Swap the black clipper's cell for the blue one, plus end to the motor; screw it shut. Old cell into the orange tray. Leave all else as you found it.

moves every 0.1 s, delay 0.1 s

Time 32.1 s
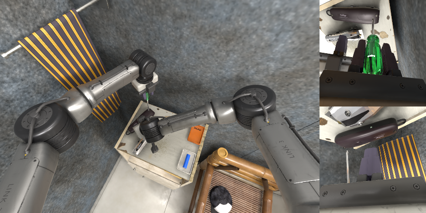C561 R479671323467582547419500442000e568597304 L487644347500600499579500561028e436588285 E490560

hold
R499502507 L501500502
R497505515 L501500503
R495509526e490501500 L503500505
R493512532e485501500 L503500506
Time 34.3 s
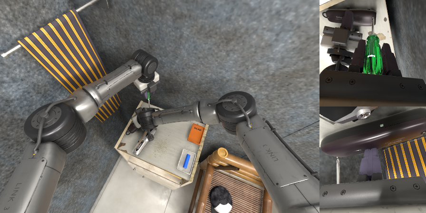C561 R474682339467582547418500442000e558602302 L488646350500600500579500561028e440590285 E490560

hold
L500505499
hold
hold
L499505499501496500500
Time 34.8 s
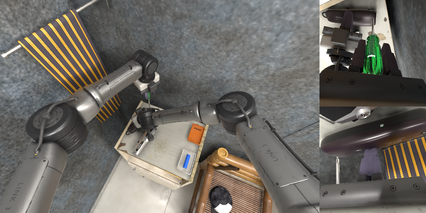C561 R474682339467582547418500442000e558602302 L488646350500600499579501561028e441590285 E490560

L500505499501489500500
L500505499500470500500
L500505499500451500500
L500505499500441500500e499505498
L499505499500439500500e499504499
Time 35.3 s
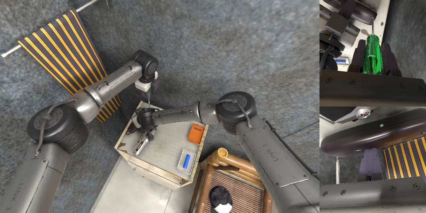C561 R474682339467582547418500442000e558602302 L488646350500600499529501596028e441591284 E490560

L499505500500438501500e501503499
L499505499500438501500e500504499
L499505499500438501500e501505499
L499505499500439501500e501505499
L499505499499439501500e502504499
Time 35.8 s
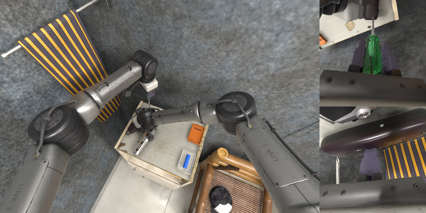C561 R474683339467582547418500442000e558602302 L488646351500600500428501569028e441592284 E490560

L499505499500439501500
L498505498500438500500
L498505498499438500500
L499505498499438500500
L500505498499439501500e502504499
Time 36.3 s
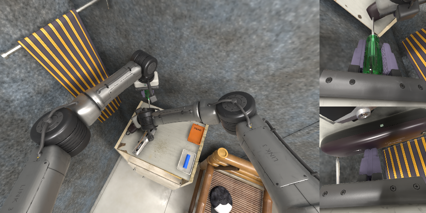C561 R474682339467582547418500442000e558602302 L488646351500600500410500457028e441595284 E490560

L500505498499439501500e501503498
L499505498499439500500e501506498
L499505498499438500500e501508497
L499505498499442500500e501508497
L500505498500463500500e500506498
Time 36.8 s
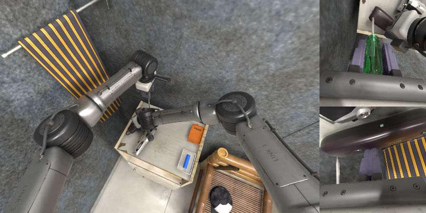C561 R474683339467582547418500442000e558602302 L488646351500600500485500401028e442596283 E490560

L500506498500485500500e500504499
hold
hold
L500503499
L500500500500504499500
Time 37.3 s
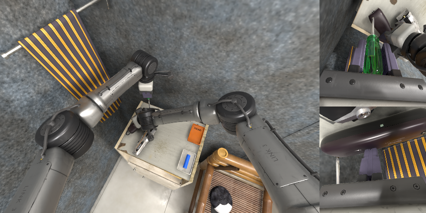C561 R474682339467582547418500442000e558602302 L488646351500600500498500400028e442597283 E490560

L500500501500524499500
L500500501500545499500
L501500500500557500500
L501500500501559500500e498493502
L501500500500559499500
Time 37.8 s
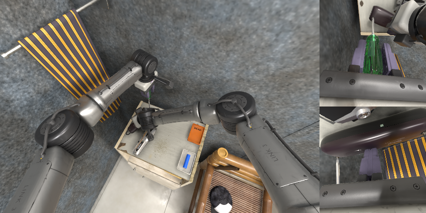C561 R474682339467582547418500442000e558602302 L488646351500600500422500437028e442595284 E490560

L501500500500559499500
L501500500500559499500
L501500499501559499500
L501500499500559499500e499495501
L501500499500559500500
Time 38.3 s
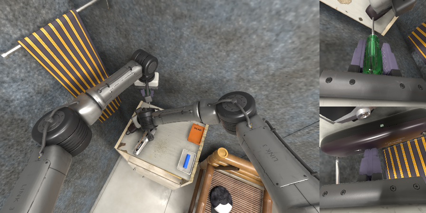C561 R474682339467582547418500442000e558602302 L489646351500600500404500528028e442593284 E490560

L501500499500559500500
L500500499500560499500
L500500499500559499500e498495501
L500500499500559499500
L500500499501559500500
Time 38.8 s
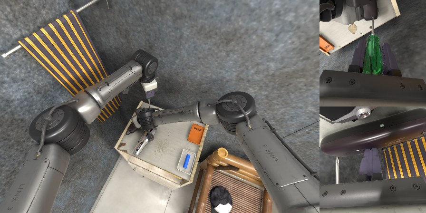C561 R474683339467582547418500442000e558602302 L489646351500600499479501598028e441591284 E490560

L500500499501559500500
L500500499500559500500
L499500499500555500500e498496501
L500503499500536499500
L500505500
